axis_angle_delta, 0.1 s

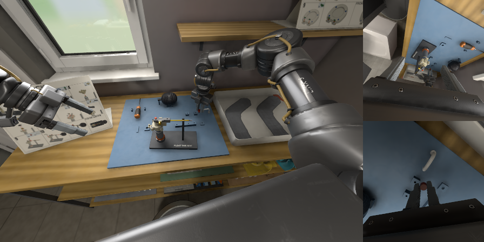R 602 -274 889, 0 0 -100, -81 -58 0, 16. L 461 211 1100, 0 -56 -83, 100 0 0, 87. Base. Head -16 50. Camera 125 -22 1402, 62 -18 -76, -28 -96 0

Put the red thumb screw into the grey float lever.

right position: -1.3 2.2 3.8; rotation: -0.13 -0.42 0.90 1.1; gripper: 1.3
left position: 0.0 0.0 0.0
base: 0.0 0.0 0.0
